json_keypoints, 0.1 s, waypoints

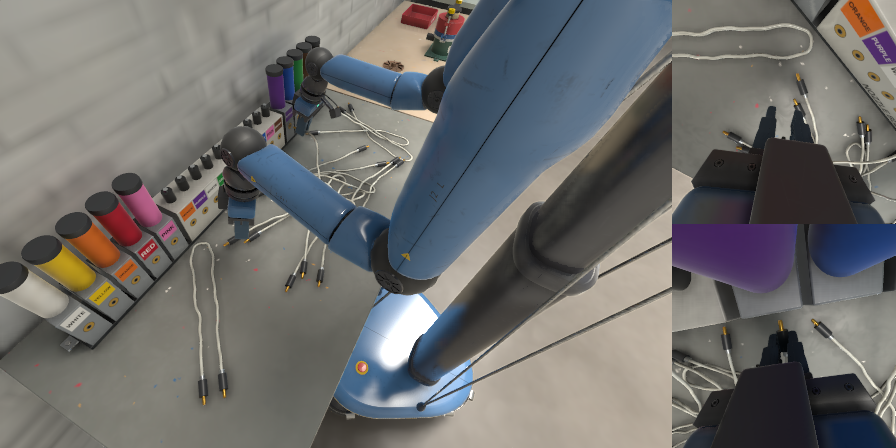R 554 -230 905, 26 1 -96, 4 -100 0, 14. L 451 184 938, 16 11 -98, 57 -82 0, 24. Base. Camera 99 460 1507, 25 -55 -80, -88 -47 5
{"right": {"points": [522.3, -231.3, 1021.2, 553.1, -212.5, 905.5, 554.3, -246.7, 905.4]}, "left": {"points": [431.9, 170.1, 1056.2, 463.5, 165.4, 938.4, 438.3, 201.6, 938.5]}, "base": [0.0, 0.0, 0.000]}

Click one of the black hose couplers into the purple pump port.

{"right": {"points": [522.3, -231.4, 1021.4, 553.3, -219.7, 905.6, 554.1, -239.7, 905.6]}, "left": {"points": [441.5, 167.0, 1047.9, 473.5, 165.4, 930.2, 444.9, 199.0, 930.2]}, "base": [-0.8, 0.1, 0.000]}
